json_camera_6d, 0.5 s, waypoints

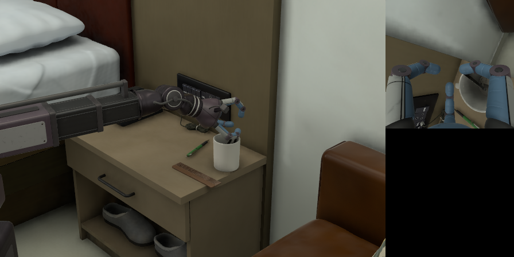R 136 -13 1883, 83 30 48, -44 87 22, 41, tips 0 -28 132, 25 14 133, -25 14 133. Camera 1431, -1 -90 -43
{"arm": {"position": [0.136, -0.013, 1.883], "rotation": [0.351, 0.391, -0.851, -0.442, 0.870, 0.217], "gripper": 0.041, "thumb": [0.000, -0.028, 0.132], "index": [0.025, 0.014, 0.133], "middle": [-0.025, 0.014, 0.133]}}

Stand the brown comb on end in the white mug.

{"arm": {"position": [0.136, -0.045, 1.867], "rotation": [0.351, 0.391, -0.851, -0.443, 0.870, 0.217], "gripper": 0.041, "thumb": [0.000, -0.028, 0.133], "index": [0.024, 0.014, 0.133], "middle": [-0.024, 0.014, 0.133]}}
